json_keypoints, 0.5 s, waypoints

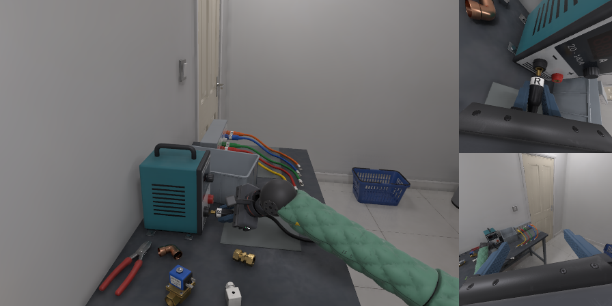R 577 60 594, 56 82 -14, 83 -55 13, 110. L 467 969 59, 38 71 -59, 78 9 62, 24. Camera -242 806 540, 91 20 -37, 22 -97 3
{"right": {"points": [509.6, -38.4, 610.6, 522.8, 95.2, 585.7, 630.5, 24.3, 602.1]}, "left": {"points": [421.3, 883.6, 129.6, 484.1, 971.3, 72.7, 449.8, 967.4, 45.7]}}

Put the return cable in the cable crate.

{"right": {"points": [509.6, -39.1, 610.5, 522.8, 94.5, 585.7, 630.5, 23.6, 602.1]}, "left": {"points": [431.8, 847.9, 185.7, 478.4, 936.2, 118.4, 461.7, 934.5, 107.5]}}
